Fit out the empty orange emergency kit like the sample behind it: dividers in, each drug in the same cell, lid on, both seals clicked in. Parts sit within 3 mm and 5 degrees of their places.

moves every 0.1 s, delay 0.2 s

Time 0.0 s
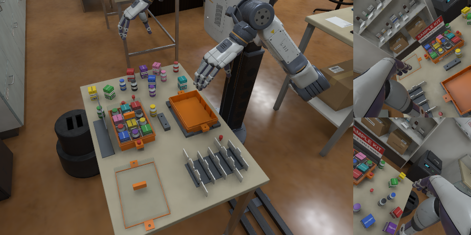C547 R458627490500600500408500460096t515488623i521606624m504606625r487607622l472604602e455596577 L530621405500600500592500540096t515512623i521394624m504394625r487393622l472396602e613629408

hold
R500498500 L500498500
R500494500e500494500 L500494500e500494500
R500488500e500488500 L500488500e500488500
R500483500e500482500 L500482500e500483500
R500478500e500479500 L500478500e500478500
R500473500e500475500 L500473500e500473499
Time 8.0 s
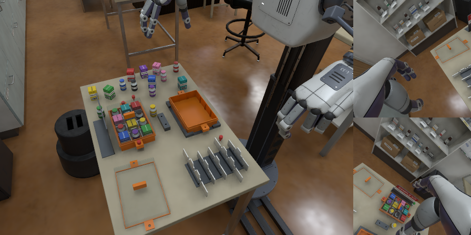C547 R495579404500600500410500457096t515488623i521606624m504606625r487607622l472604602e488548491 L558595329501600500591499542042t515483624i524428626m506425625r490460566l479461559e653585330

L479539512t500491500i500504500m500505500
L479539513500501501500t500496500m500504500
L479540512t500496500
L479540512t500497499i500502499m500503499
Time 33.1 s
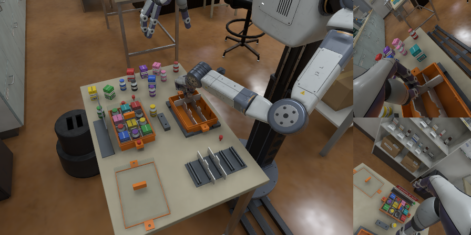C547 R495579404500600500410500457096t515488623i521606624m504606625r487607622l472604602e488548491 L513676447497600505539506408000t516462624i524449625m507449625r490457556l478458551e578623363

L500506500
L500506500
L500506500e499499500
L500506500
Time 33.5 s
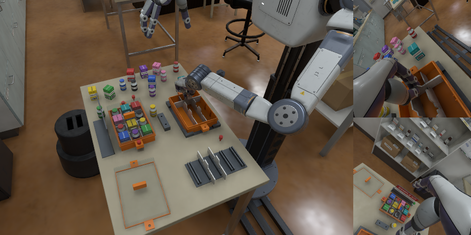C547 R495579404500600500410500457096t515488623i521606624m504606625r487607622l472604602e488548491 L513678447497600505539506408000t516462624i524449625m507449625r490457556l478458551e579624363

L500505500
L500505500
hold
hold
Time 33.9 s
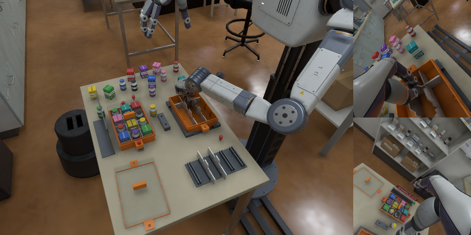C547 R495579404500600500410500457096t515488623i521606624m504606625r487607622l472604602e488548491 L513680447497600505539506408000t516462624i524449625m507449625r490457556l478458551e578624364

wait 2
L500501500t501491497i499503499m499504498
L500500500t499500500i500501500m500501500
Lt500502500i500498500m500498500
L500499500t500504500i500496500m500496500
L500492500t500510499i500489500m501486499r500501502l500501501
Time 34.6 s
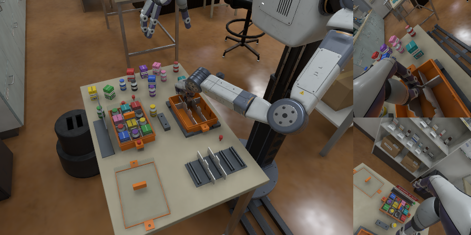C547 R495579404500600500410500457096t515488623i521606624m504606625r487607622l472604602e488548491 L513680447497600505539506408000t515463624i524448626m507448626r490457556l478458551e578624364

L500484497500499500500t500510500i500486501m500487500r500500504l500500503
L502481486500496500500t500504500i500491500m499492500r500501505l500501504
L505482472500491500500i500497499r501503505l501503504
L508487457500480499500i500501499r500503504l501502505
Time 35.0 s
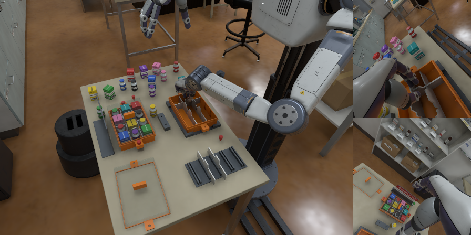C547 R495579404500600500410500457096t515488623i521606624m504606625r487607622l472604602e488548491 L513676446497600505540506409021t515472624i524436626m508436625r490457559l478459553e579623361

L510492448500471499500r500502503
L511495444500467498500r500500502
L510496444499466498500r500500502l500500502
L510498445499465498500
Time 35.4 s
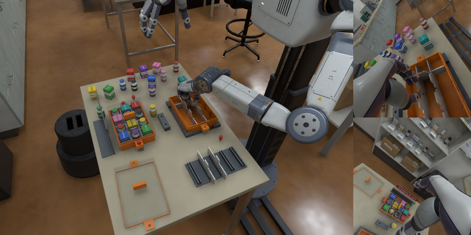C547 R495579404500600500410500457096t515488623i521606624m504606625r487607622l472604602e488548491 L516672428497600504566506425020t516471624i524436625m506435625r490461564l478461558e595622350

L509500446499465499500r500500502
L510502445499465499500
L510502444499465498500
L510503443499465498500
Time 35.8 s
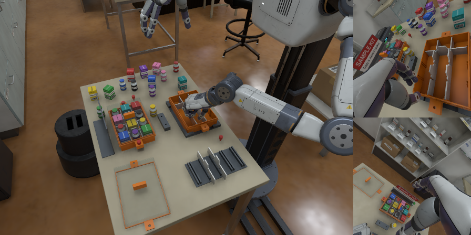C547 R495579404500600500410500457096t515488623i521606624m504606625r487607622l472604602e488548491 L520671405497600502594504465020t516471624i524436625m506435625r490460566l478461560e612623346

L509504444499465498500
L510506443499466498500
L510508445499469499500e517498499
L508512453499478499500
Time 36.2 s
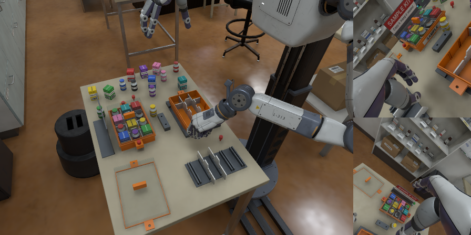C547 R495579404500600500410500457096t515488623i521606624m504606625r487607622l472604602e488548491 L524672382499600501599501514020t516471624i524436625m506435625r490460566l478461560e624623346

L506514465499489499500
L503510481500496499500
L501504493
hold
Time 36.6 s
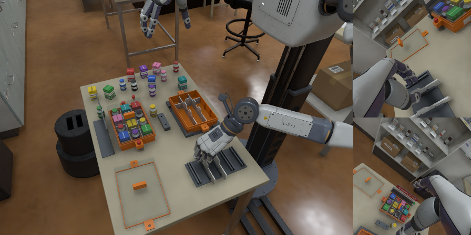C547 R495579404500600500410500457096t515488623i521606624m504606625r487607622l472604602e488548491 L527676365500600500592500539020t516471624i524436625m506435625r490460566l478461560e628622345

hold
hold
hold
L500504500t499496500i500504500m500505500
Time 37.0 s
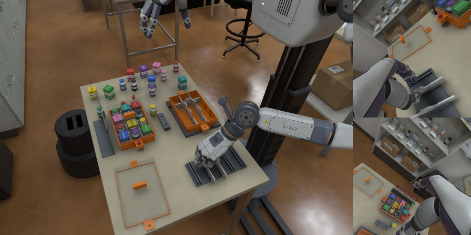C547 R495579404500600500410500457096t515488623i521606624m504606625r487607622l472604602e488548491 L527677364500600500592500540020t516471624i524436625m506435625r490460566l478461560e628622345

L500508500
L500512500t500496500i500504500m500505500
L500511500t500496500i500504500m500505500
L501508500t500496500i500504500m500505500
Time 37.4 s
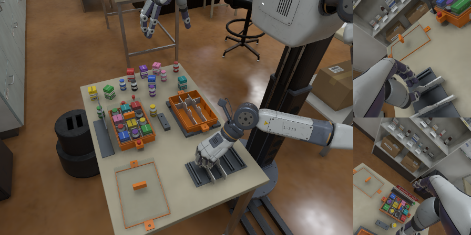C547 R495579404500600500410500457096t515488623i521606624m504606625r487607622l472604602e488548491 L527679364500600500592500540012t515467624i524440625m506440625r490460566l478461560e628623345

Lt500496500i500505500m500505500
Lt500496500i500505500m500506500
L500500500t500496500i500505500m500505500
Lt500498500i500505500m500501500
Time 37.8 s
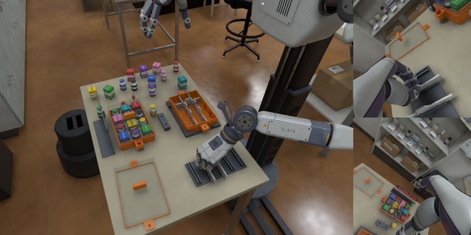C547 R495579404500600500410500457096t515488623i521606624m504606625r487607622l472604602e488548491 L527681364500600500592500540002t515463624i524445625m507446626r490460566l478461560e628623346

Lt501494498i499502499m499503498r500499499l501500499
Lt501487495i498504497m499506496r500500497l501500497
L500499500t502483493i498506496m499508495
L500489500500501501500r500500497l501500497
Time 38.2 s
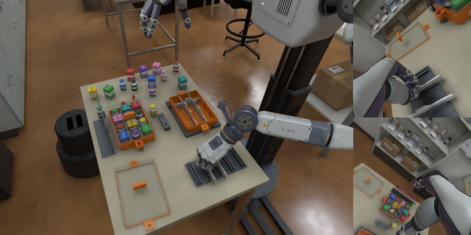C547 R495579404500600500410500457096t515488623i521606624m504606625r487607622l472604602e488548491 L527681364500600500592500540000t515462624i524447625m506447625r490460565l479461559e628623346

L500479503500502501500i498507497m499509495r500500497l501500497
L498473514500508500500m499509496r500500497
L496473527500514500500r500500497l500500498
L494478536500521501500r500500497l500500498
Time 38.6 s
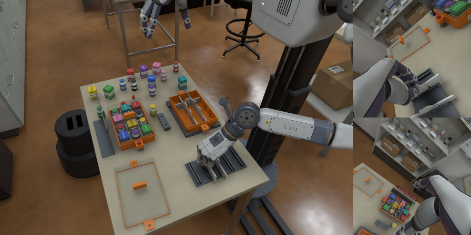C547 R495579404500600500410500457096t515488623i521606624m504606625r487607622l472604602e488548491 L527674366500600500594500535000t515460624i523447625m505448625r490460561l479461555e628621344

L495485539500526501500
L495490540501529501500t501485494r500499498l500499498
L495492539501529501500
L494494539501529502500
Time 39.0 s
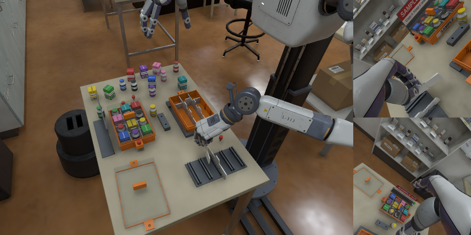C547 R495579404500600500410500457096t515488623i521606624m504606625r487607622l472604602e488548491 L525667382498600500600502502000t515460624i523447625m505448625r490460558l479461553e623619342

L494495540501528502500r499499499l500499499
L494496541501528501500
L494496541501529501500
L494497540501529501500r500499499l500499499e468495499
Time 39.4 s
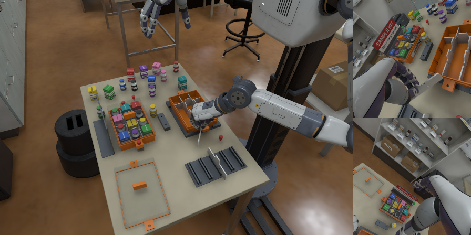C547 R495579404500600500410500457096t515488623i521606624m504606625r487607622l472604602e488548491 L523665398497600502593504463000t515460624i523447625m505448625r490459557l478459552e615618341

L494498540501528501500
L494499540501528501500
L495500540501528501500r500498499
L494502543501528501500
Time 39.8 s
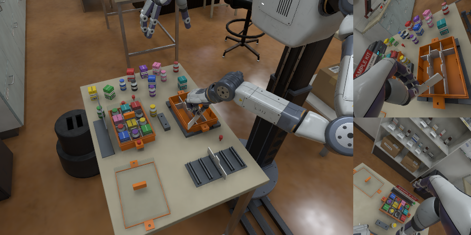C547 R495579404500600500410500457096t515488623i521606624m504606625r487607622l472604602e488549491 L520664415497600504570505429000t515460624i523447625m505448625r490458556l478458551e601617342

L494504543501525501500
L495508537501518501500
L496511528501510501500
L498509515
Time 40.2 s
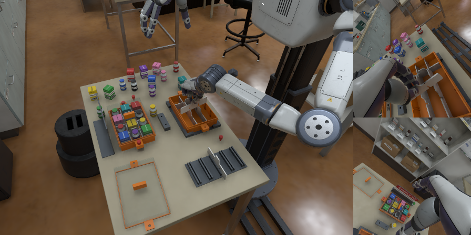C547 R495579404500600500410500457096t515488623i521606624m504606625r487607622l472604602e488548491 L518666432497600506542507410000t515460624i523447625m505448625r490457556l478458551e587618350

hold
hold
hold
Lt500485495i499507498
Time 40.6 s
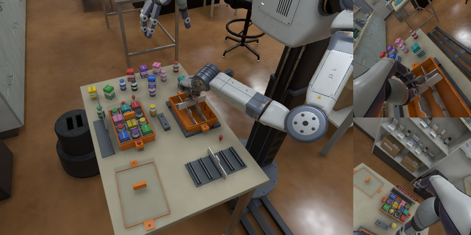C547 R495579404500600500410500457096t515488623i521606624m504606625r487607622l472604602e488549491 L518668435497600507539507408000t515460624i523447625m505448625r490457556l478458551e585620352

L500501500499502499500
L499503500499505497500
L499504500499506496500
L499505500
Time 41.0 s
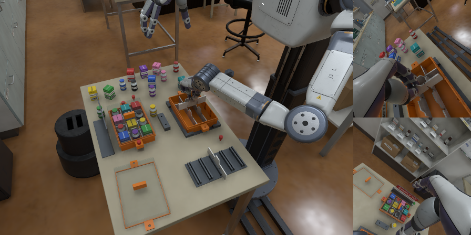C547 R495579404500600500410500457096t515488623i521606624m504606625r487607622l472604602e488549491 L518669435499600506536506407000t514461624i524447625m505448625r490457556l478458551e584619353

L500505500
L499504500
L499504499
L499504499
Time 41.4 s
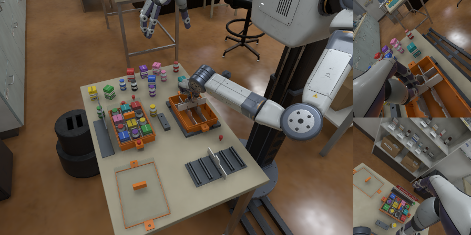C547 R495579404500600500410500457096t515488623i521606624m504606625r487607622l472604602e488549491 L518671435501600505534505406000t514460624i524447625m505448625r490457556l478458551e582619354

L500506500499500501500
L501506500498500504500
L501506500498500505500
L500506499
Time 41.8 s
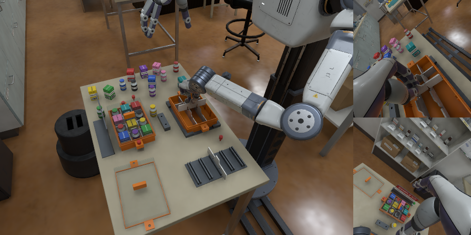C547 R495579404500600500410500457096t515488623i521606624m504606625r487607622l472604602e488549491 L518672436499600504533504406000t515460624i524447625m505448625r490457556l478458551e583620354

L499507499
L499499499
hold
hold
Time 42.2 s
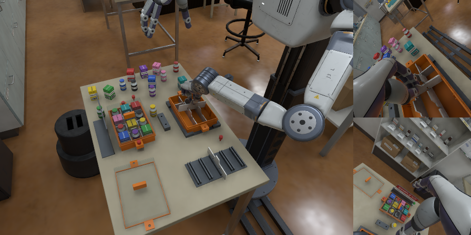C547 R495579404500600500410500457096t515488623i521606624m504606625r487607622l472604602e488549491 L519674436496600503533504406000t515460624i524447625m505448625r490457556l478458551e584621354

hold
L500499500
hold
L500495499
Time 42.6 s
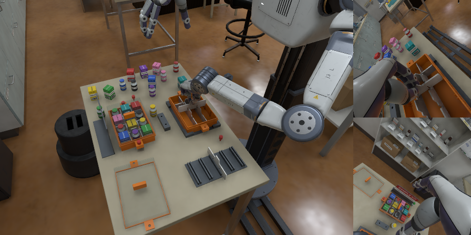C547 R495579404500600500410500457096t515488623i521606624m504606625r487607622l472604602e488549491 L518673436496600503533504406000t515460624i524447625m505448625r490457556l478458551e584620354

L500487499
L499485499
L500491500
hold
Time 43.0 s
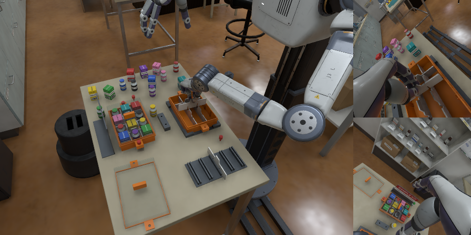C547 R495579404500600500410500457096t515488623i521606624m504606625r487607622l472604602e488549491 L518669435496600504533505406000t515460624i524447625m505448625r490457556l478458551e583619353

hold
L500500500t499485494i498508496
hold
L500501500500499501500
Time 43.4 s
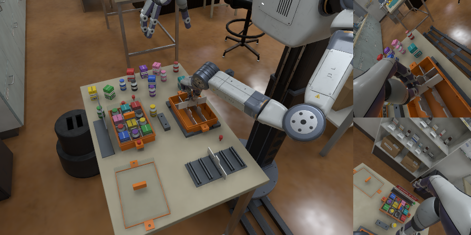C547 R495579404500600500410500457096t515488623i521606624m504606625r487607622l472604602e488549491 L518668435496600503533505406000t514460624i524447625m505448625r490457556l478458551e583619353

L500503500501499502500
L500505500
L500505500
L501505501
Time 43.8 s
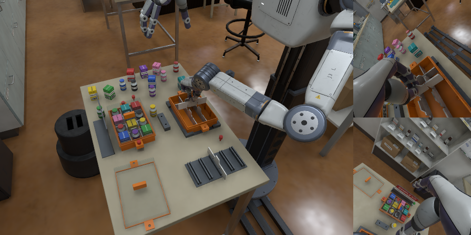C547 R495579404500600500410500457096t515488623i521606624m504606625r487607622l472604602e488549491 L518669435495600504534506406000t514460624i523447625m505448625r490457556l478458551e585620353

L502504501
L501504501
L501505500
L499505500501500498500
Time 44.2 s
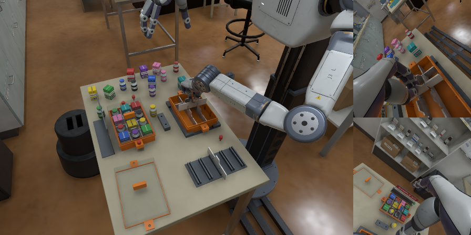C547 R495579404500600500410500457096t515488623i521606624m504606625r487607622l472604602e488549491 L519671436495600504534506406000t514460624i523447625m505448625r490457556l478458551e585620353

L497505499502500496500
L497505499502500496500
L498506499
L500506500
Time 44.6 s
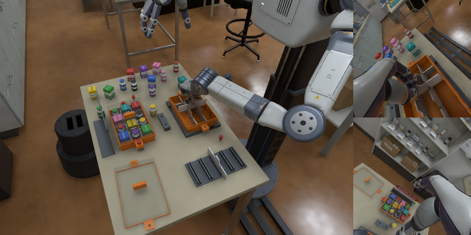C547 R495579404500600500410500457096t515488623i521606624m504606625r487607622l472604602e488549491 L518673435499600506534506406000t514460624i523447625m505448625r490457556l478458551e584621354

L500506500
L500505500
L500505500
L500506500
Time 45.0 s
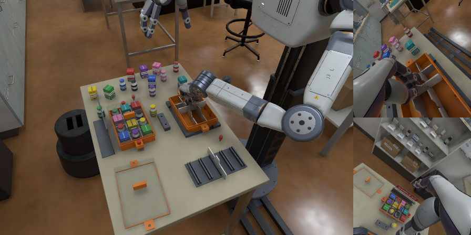C547 R495579404500600500410500457096t515488623i521606624m504606625r487607622l472604602e488549491 L518676435499600506534506406000t514460624i523447625m505448625r490457556l478458551e584621355

L500506500
L500506500
L500506500
L499506500
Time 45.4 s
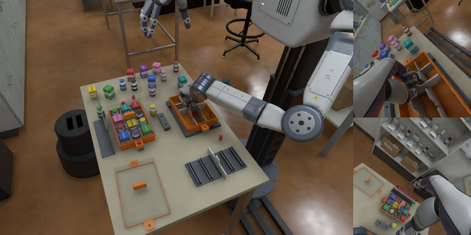C547 R495579404500600500410500457096t515488623i521606624m504606625r487607622l472604602e488549491 L518678435499600506534506406000t514460624i523447625m505448625r490457556l478458551e585622355

L499506500
L500506500
L500504500
hold
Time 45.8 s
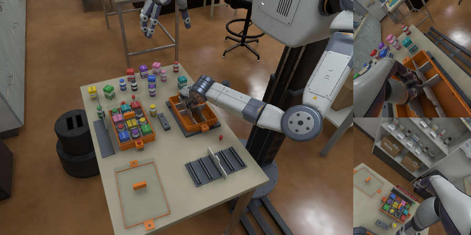C547 R495579404500600500410500457096t515488623i521606624m504606625r487607622l472604602e488549491 L518681435499600506535506406000t514460624i523447625m505448625r490457556l478458551e585623356

hold
Lt500492498i499504499m500505498
L500500500t500501500i500501500m500501500
Lt500502500i500498500m500498500
L500498500t500504500i500496500m500496500
L500492500t500509500i501489501m500488500r500501502l500501501
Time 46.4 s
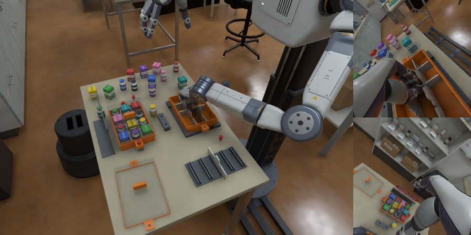C547 R495579404500600500410500457096t515488623i521606624m504606625r487607622l472604602e488549491 L518681435499600506534506406001t514463624i524446625m505447626r490457556l478458551e585623356

L500484498500499500500i500491500m500489500r500504504l501503503
L504481487500494500500t501505500i500494500m501493500r500501505l500501504
L508481474500488499500r500501503l500501503
L512487463500478499500r500499505l501500506
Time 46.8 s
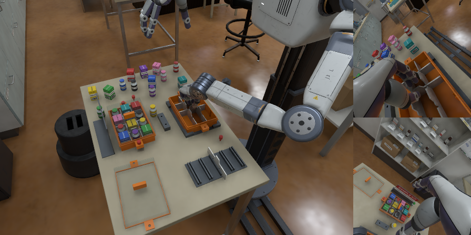C547 R495579404500600500410500457096t515488623i521606624m504606625r487607622l472604602e488549491 L518675434499600506537506407019t514471624i524437625m505436626r490459559l478460553e586621353

L513491458499470499500
L514496457499466499500
L513497457499466499500r500500502
L513499457499466498500
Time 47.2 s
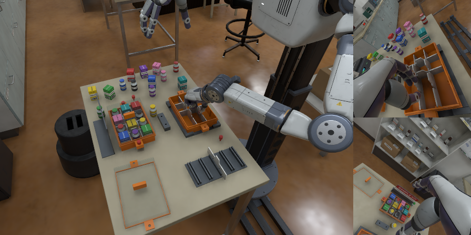C547 R495579404500600500410500457096t515488623i521606624m504606625r487607622l472604602e488549491 L523671417498600505569505428020t515471624i524436625m506436626r490459564l479461559e603620344

L513499457499466498500r500501501
L513501457499465499500r500501501
L513501457498465499500
L513502457498465498500
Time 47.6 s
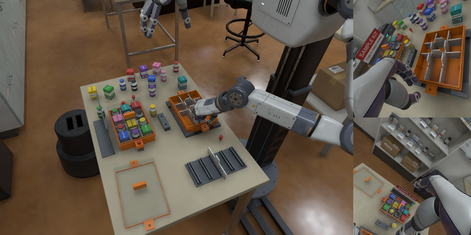C547 R495579404500600500410500457096t515488623i521606624m504606625r487607622l472604602e488549491 L528671399498600503595503469020t515471624i524436625m506436626r490459566l479460559e620620343

L513503457499465498500
L513505456499466499500
L513508455498468499500
L512512461498477499500e514498502
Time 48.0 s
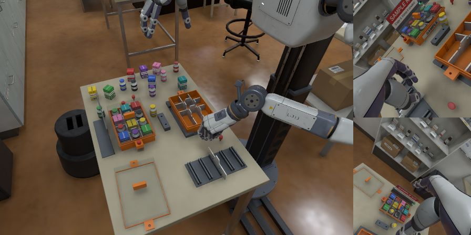C547 R495579404500600500410500457096t515488623i521606624m504606625r487607622l472604602e488549491 L533671381499600502599501517020t515471624i524436625m506436626r490460566l479460559e632622345

L510515470499486499500
L505511482
L502505493500498499500
hold
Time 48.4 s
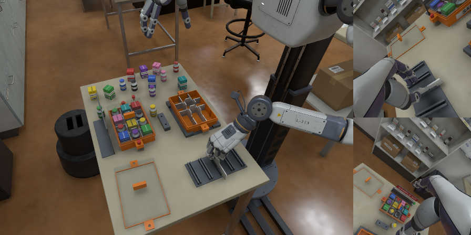C547 R495579404500600500410500457096t515488623i521606624m504606625r487607622l472604602e488549491 L537676369499600500592501539020t515471624i524436625m506436626r490460566l479460559e637620345

hold
hold
L500504501t500495500i500504500m500506500
L499508501
